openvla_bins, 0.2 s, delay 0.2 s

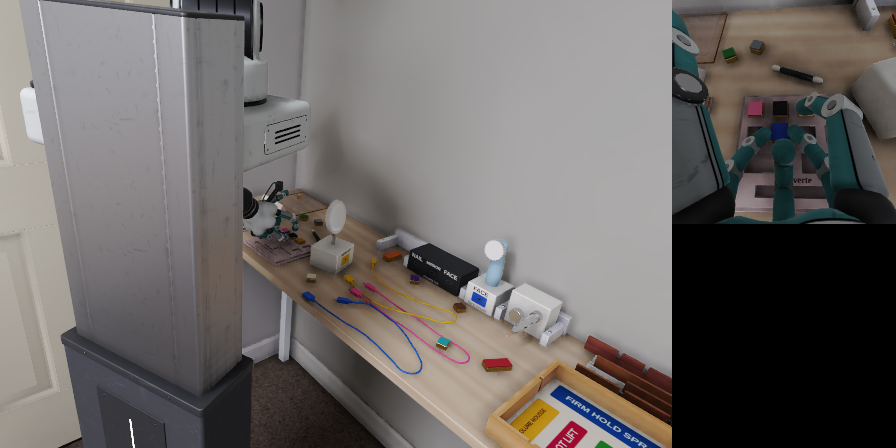R -153 25 1325, 49 42 76, -10 90 -43, 88, tips 0 -124 124, 35 -12 147, 8 9 147, 12 -17 93, -23 -8 147. Base. Camera 625, 9 -91 -42

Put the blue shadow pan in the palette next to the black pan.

128 130 128 128 128 128 138 128 128 128 128 128 128 128 128 128 128 128 128 128 128 128 128 128 128
